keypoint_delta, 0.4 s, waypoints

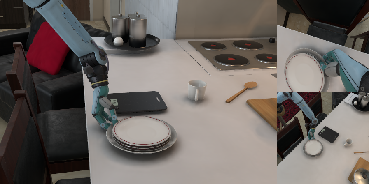R -50 587 1053, 78 50 -37, -59 78 -21, 2, tips 21 58 115, 24 78 128, 3 71 126, -12 67 122, -27 57 109. Camera 628, 1 41 91, 100 -3 0

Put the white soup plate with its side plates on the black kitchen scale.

R414501537499504503504497504t499511493i500498500m500500500r500501500l500500500
